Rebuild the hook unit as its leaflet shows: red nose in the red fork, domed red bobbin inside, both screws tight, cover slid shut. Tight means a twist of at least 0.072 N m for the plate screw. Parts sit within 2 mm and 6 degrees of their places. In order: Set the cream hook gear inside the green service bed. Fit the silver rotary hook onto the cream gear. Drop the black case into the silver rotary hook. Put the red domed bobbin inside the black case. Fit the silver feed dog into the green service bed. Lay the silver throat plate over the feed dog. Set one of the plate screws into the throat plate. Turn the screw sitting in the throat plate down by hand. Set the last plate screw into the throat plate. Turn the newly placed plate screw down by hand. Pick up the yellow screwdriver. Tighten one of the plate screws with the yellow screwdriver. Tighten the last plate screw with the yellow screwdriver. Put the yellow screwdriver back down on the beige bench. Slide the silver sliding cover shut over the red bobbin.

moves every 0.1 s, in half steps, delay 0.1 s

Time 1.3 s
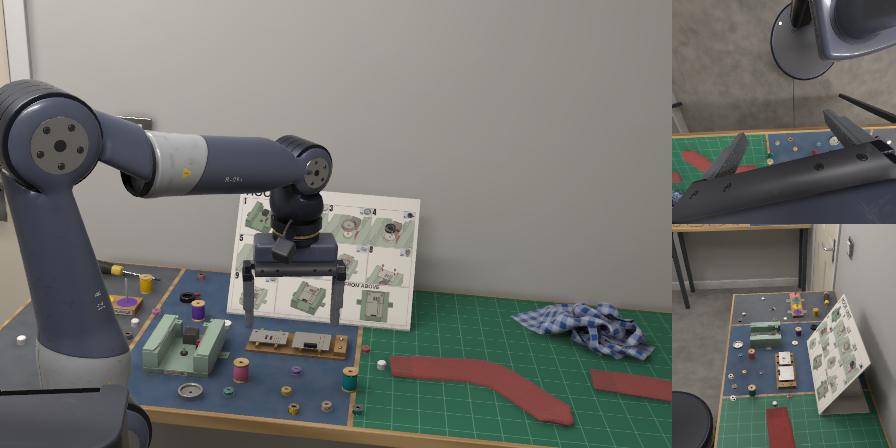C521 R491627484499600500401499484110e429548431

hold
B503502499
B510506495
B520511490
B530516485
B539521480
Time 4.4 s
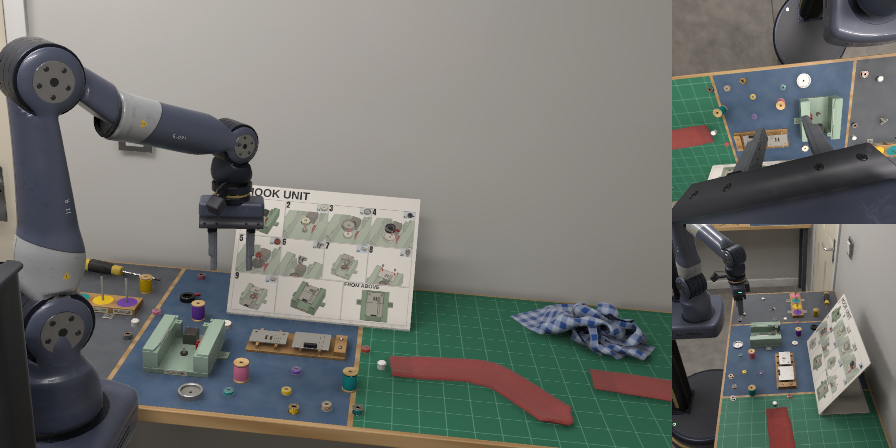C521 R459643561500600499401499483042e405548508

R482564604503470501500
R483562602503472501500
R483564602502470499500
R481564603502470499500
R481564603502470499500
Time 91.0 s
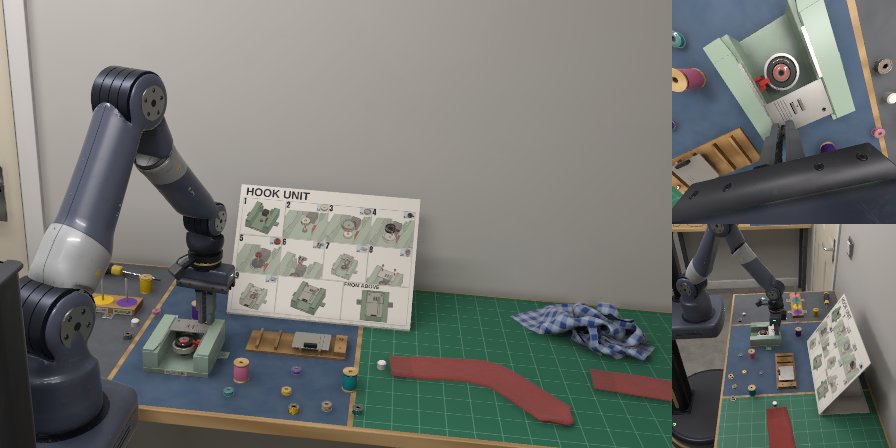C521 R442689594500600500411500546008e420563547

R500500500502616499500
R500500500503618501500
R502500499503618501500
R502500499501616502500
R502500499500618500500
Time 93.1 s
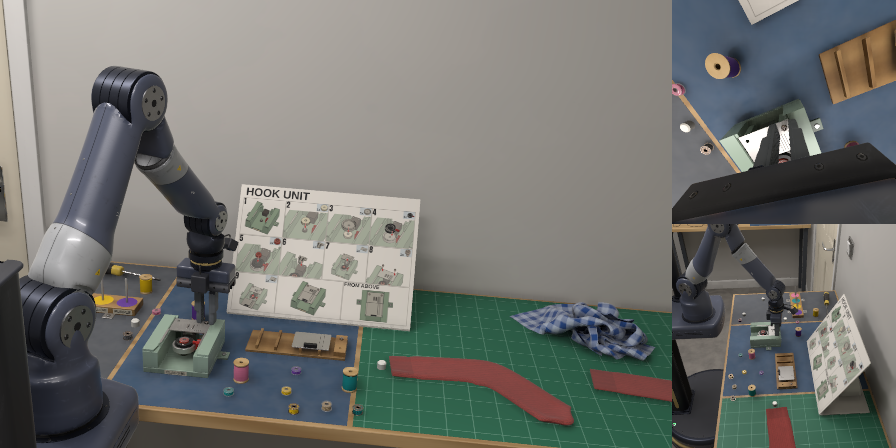C521 R442689594500600500598500481016e421563547

R504472498500498500503
R515454499502494499500
R532444502502486499500
R562456503499460498500
R589476506497434499500
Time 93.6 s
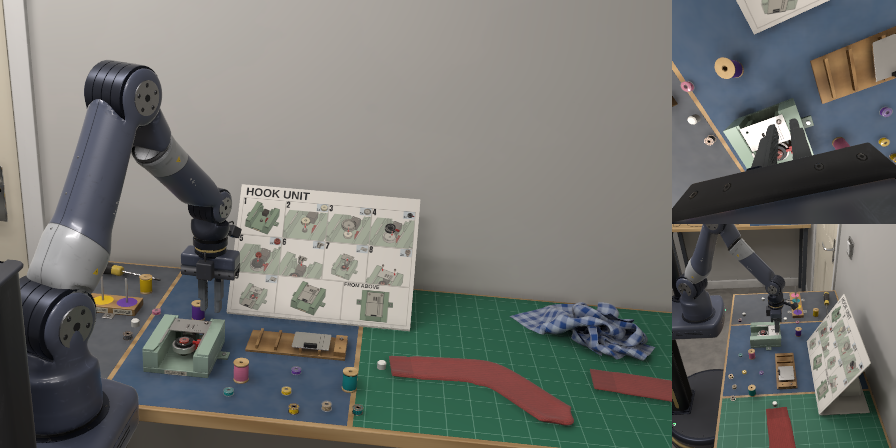C521 R447679594500600501600500491019e421560542

R607492506498422501500
R614498507500420500500
R617500508499420498500
R617498508499420498500
R616498506499420498500
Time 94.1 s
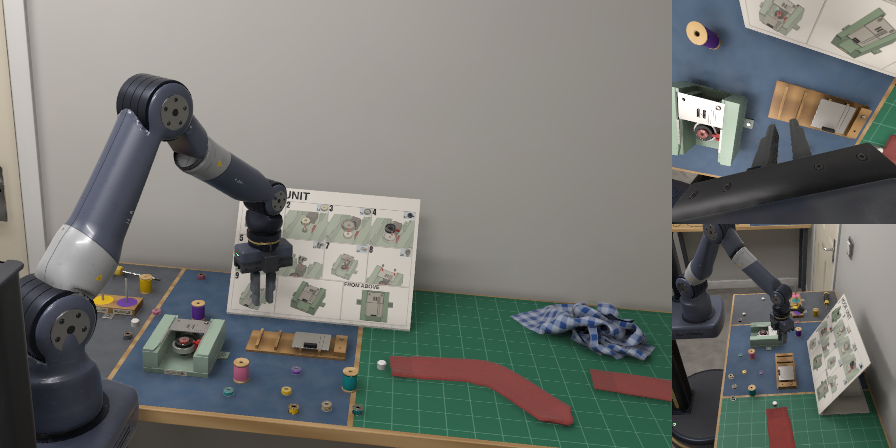C521 R477677597500600500581500559019e436569545

R616500506499420498500
R613500508500420500500
R610502507500422500500
R585518506501440497500
R555532502501460497500
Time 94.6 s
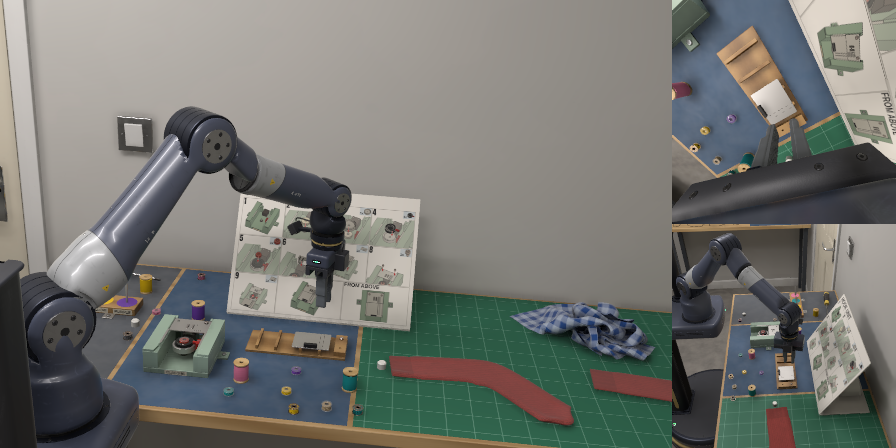C521 R508678600499600500521500598019e453583549

R527534500499480498500
R509528500
R500516500
R497504499
hold
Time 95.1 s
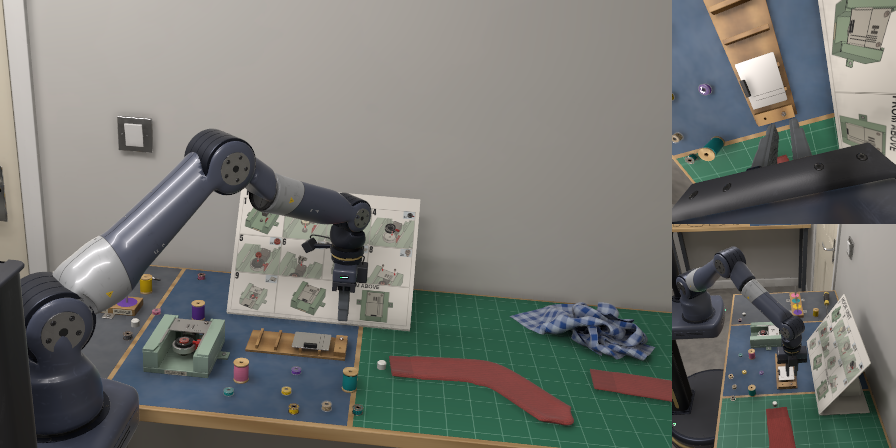C521 R513685600500600500508500600019e456588551

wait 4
R497498499
hold
hold
hold
R499512498
R497528499
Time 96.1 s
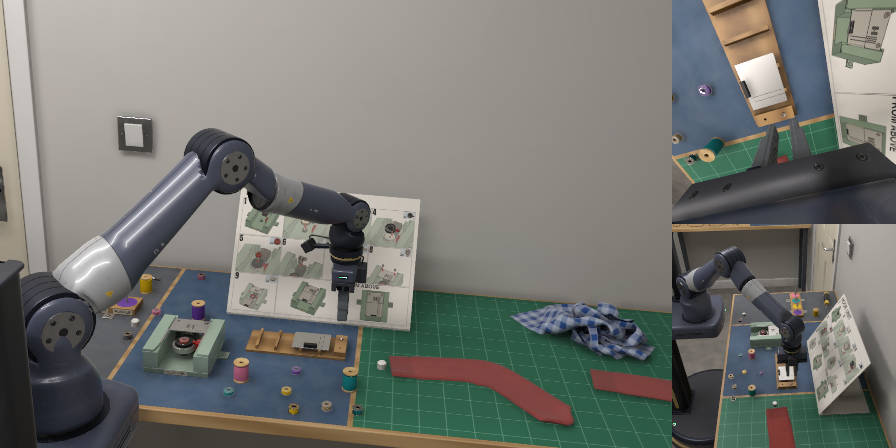C521 R513685600500600500508500600019e456589551

R497546499501500502500
R499552498
R499544498
R497528499502500499481
R497514499
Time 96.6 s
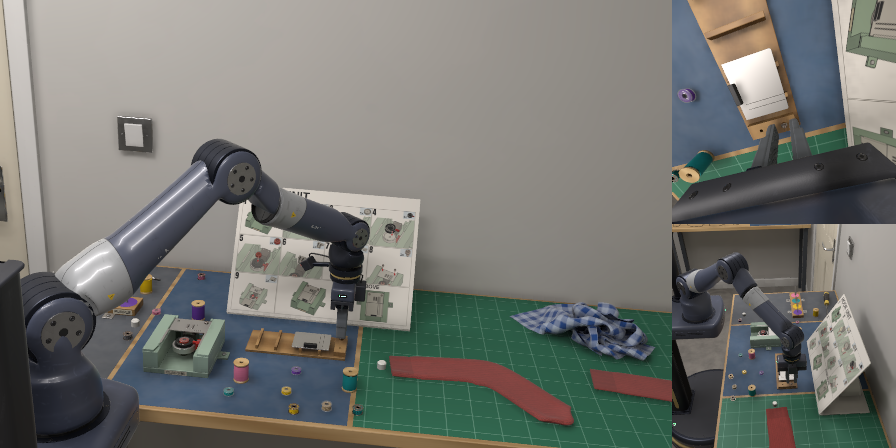C521 R513697600499600500508500600018e459594553

hold
hold
hold
hold
R499484498
R499464498
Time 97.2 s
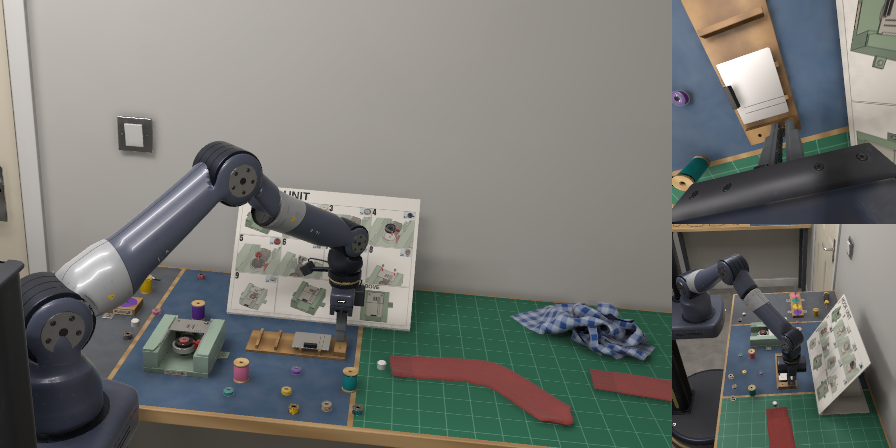C521 R513698600500600501508499600008e459594553

R497436499
R493420499500496500500
R477422498498476501500
R461440497498450501500
R449462496500428500500
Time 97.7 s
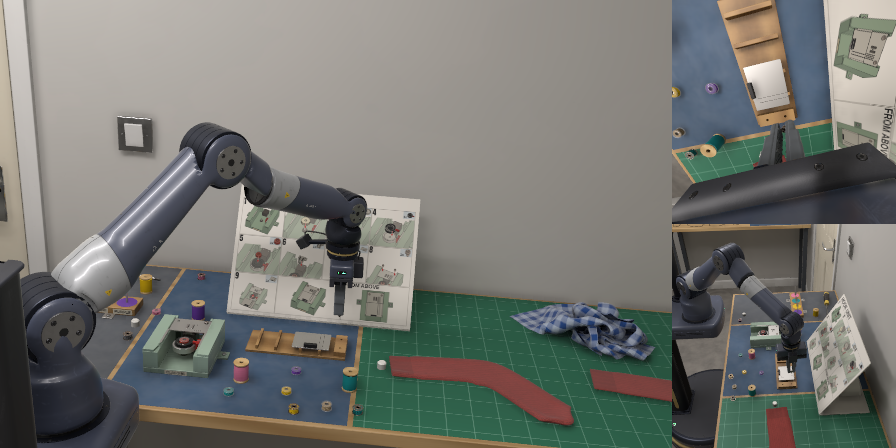C521 R508680600500600500489500599008e452583549

R445480496500416500500
R438492497500410500500
R437498497500408500500
R434498496500406500500
R434498496500408500500
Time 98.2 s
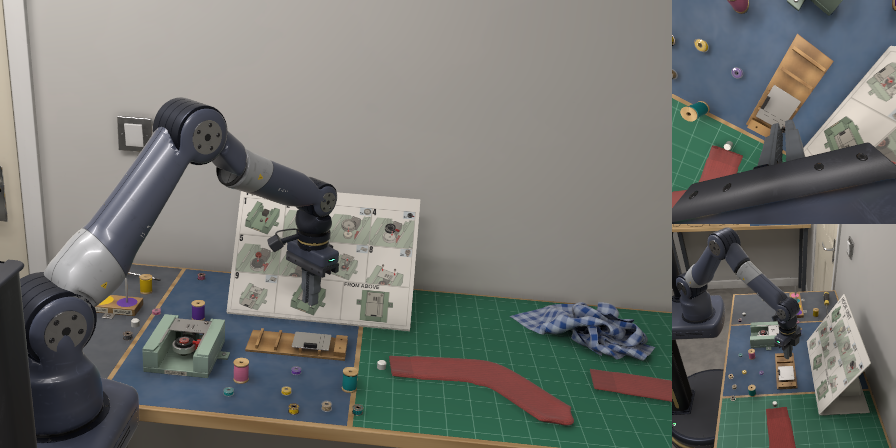C521 R492677599500600501418499558008e443573547

R436498496500410500500
R436500496500408500500
R434498496500408500500
R436498496499408498500
R436498496499408498500
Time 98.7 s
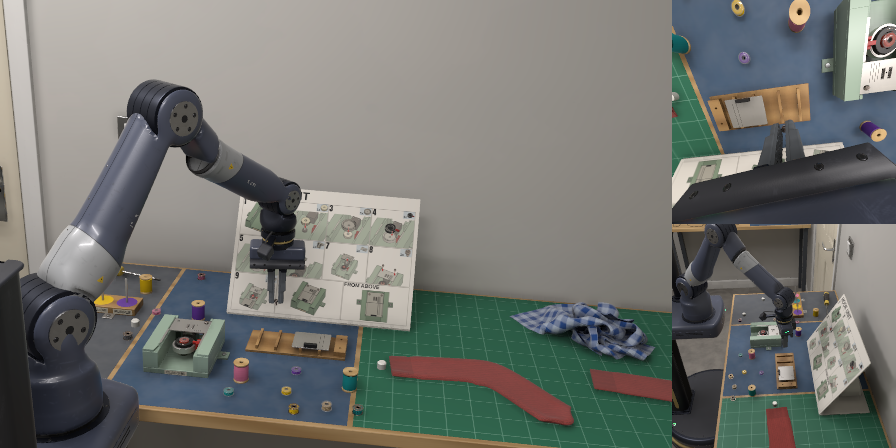C521 R474677598500600501403500476008e433567545

R433500495498408501500
R434498496498408501500
R436498496500408500500
R436498496500408500500
R436500496500408500500
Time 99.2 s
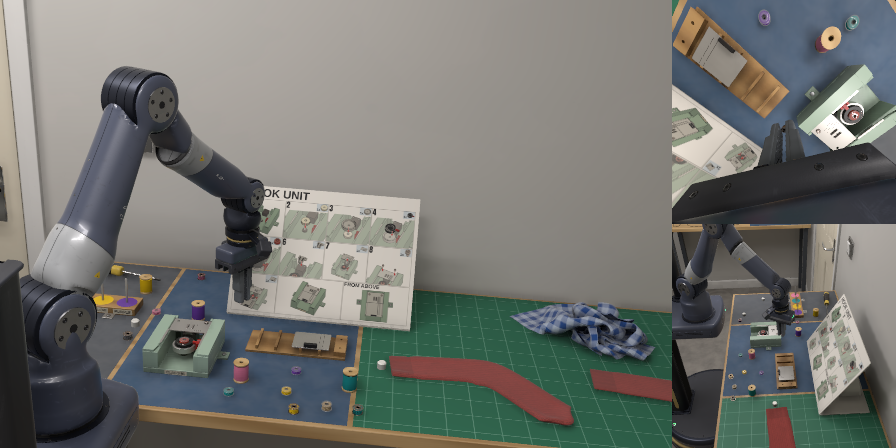C521 R457677597500600500456500410008e424562543

R437500497500408500500
R434498496500408500500
R436498496500408500500
R437498497500408500500
R438502497498408501500
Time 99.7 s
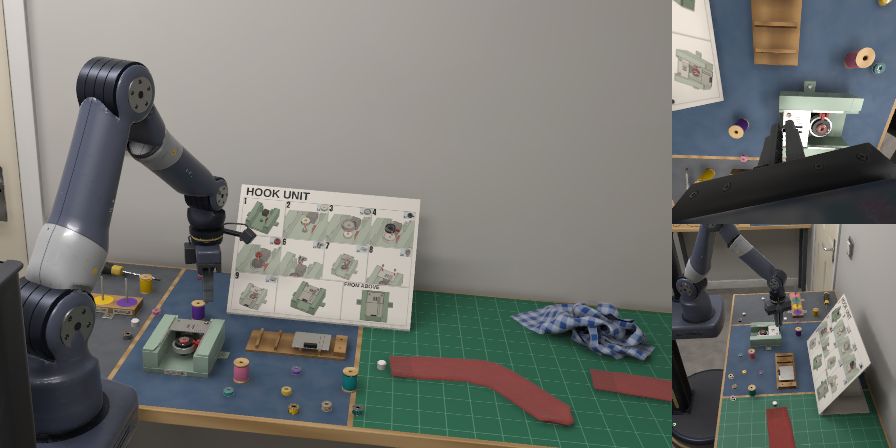C521 R439677596500600500541500409008e415558541

R440506496498412501500
R452516497501428502500
R465526497501448502500
R479532499500474500500
R490532498500492500500
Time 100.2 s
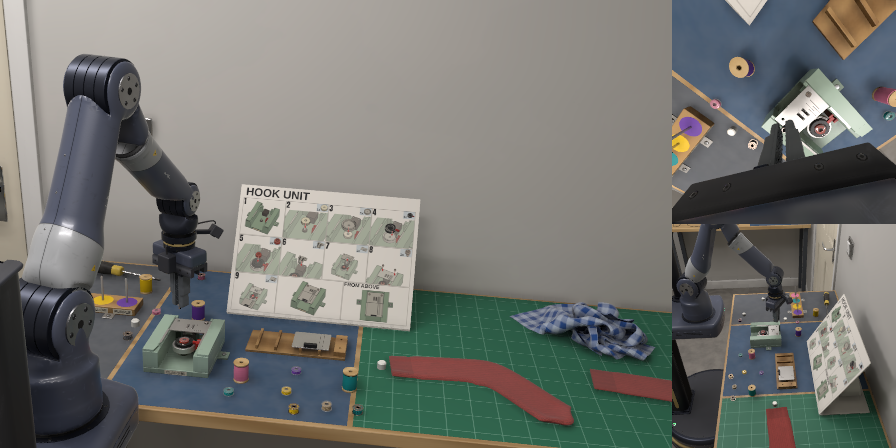C521 R428682595500600500584500446008e412559543

R497520499
hold
R502498499
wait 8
R502500499
hold
hold
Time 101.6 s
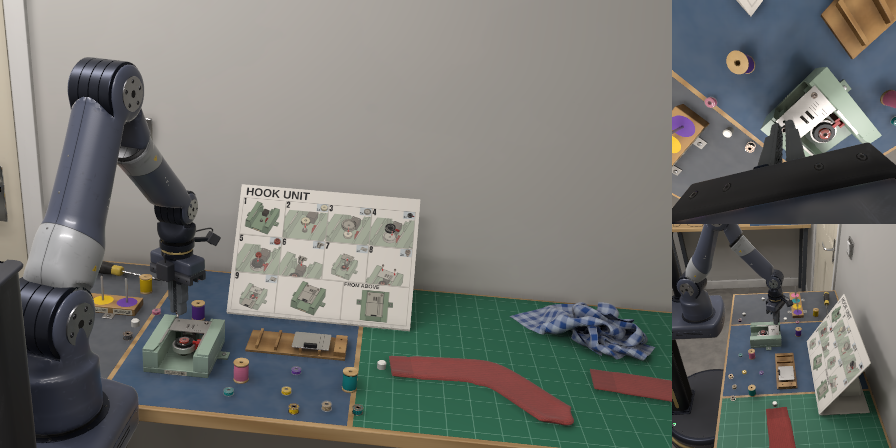C521 R427685595500600500584500446008e412560545

hold
R502502499
R503504501
R503508501
R502512499
R501512497
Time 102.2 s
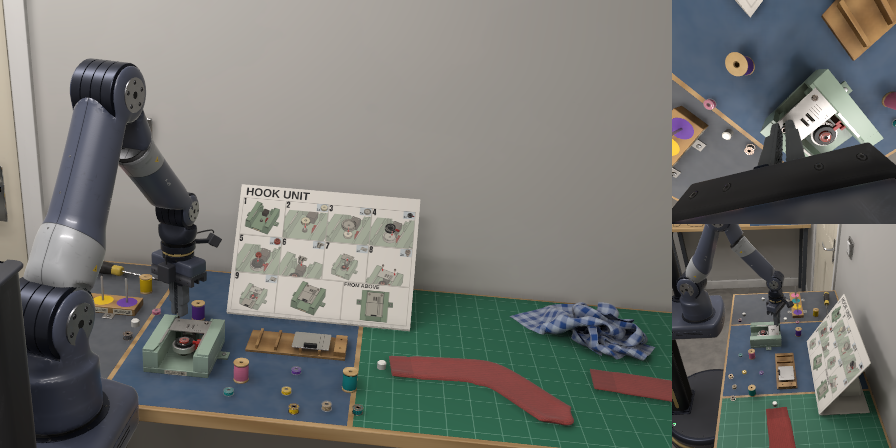C521 R428687595500600500584500446008e413561547

R499510498
R499510498
R499508498
R500504500
R501504497
hold
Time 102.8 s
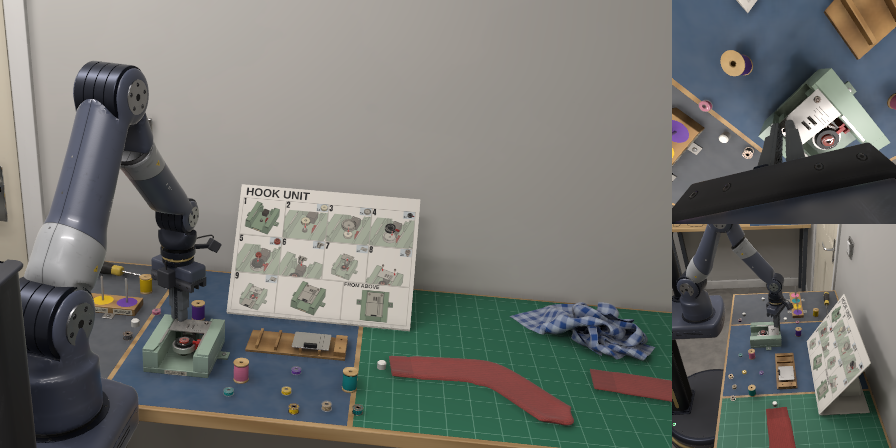C521 R428689595500600500584500446008e413562548

hold
R501502497500550500500
R501502497500598500500
R501500497501618502500
R501500497501618502500
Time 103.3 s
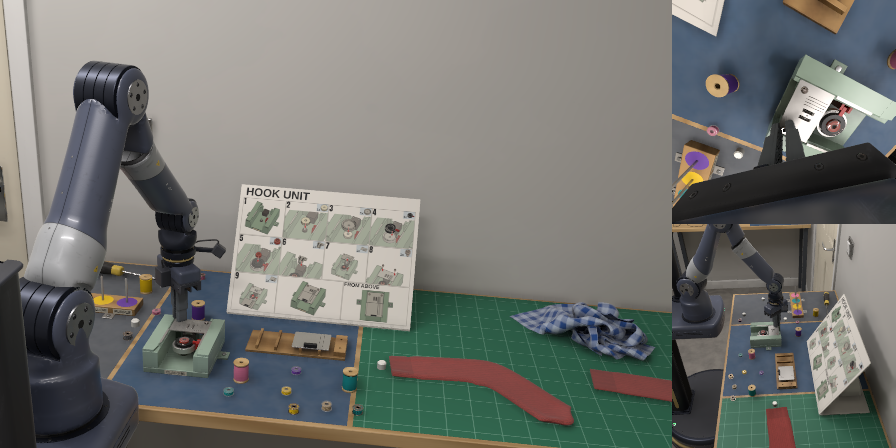C521 R428689595500600500542500409008e413562548

R501500497501620502500
R501500497500618500500
R499500498500618500500
R499500498500618500500
R499500498501618502500
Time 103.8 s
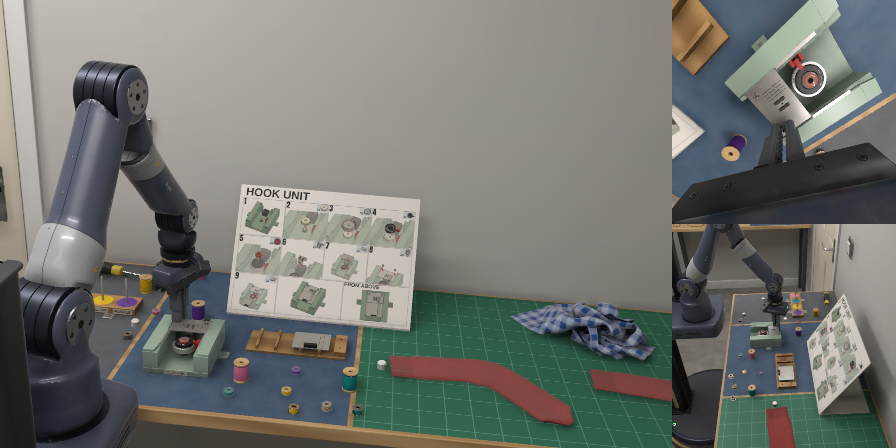C521 R428689595500600500436500423008e413562548

R499500498503618501500
R500500500502618499500
R500500500500618500500
R498500501501616502500
R498500501503616501500
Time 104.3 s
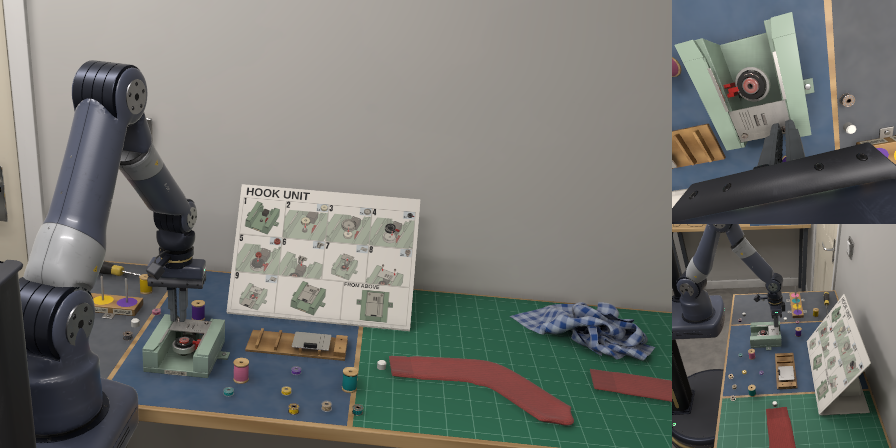C521 R427689594500600500402500521008e413561548

R501500502503620501500
R501500502501618502500
R501500502500616500500
R501500502502616499500
R501500502502618499500
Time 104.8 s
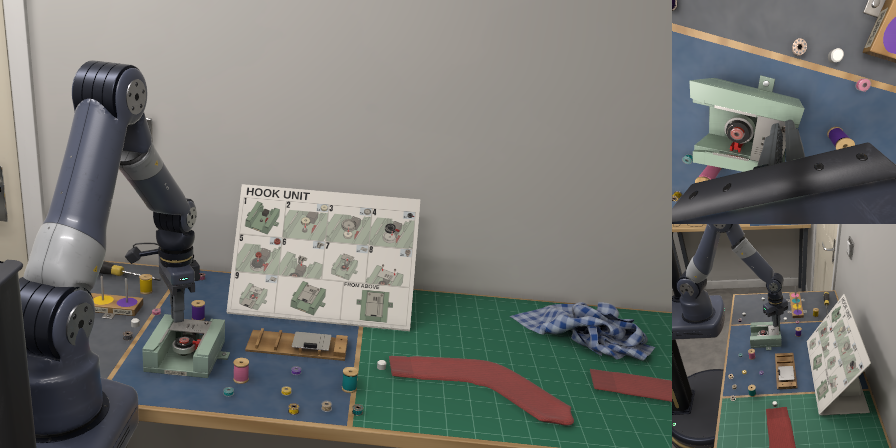C521 R427689595500600500476500597008e413562548

R503500501501618502500
R503500501501618502500
R503500501502618499500
R503500501500620500500
R504500500500616500500
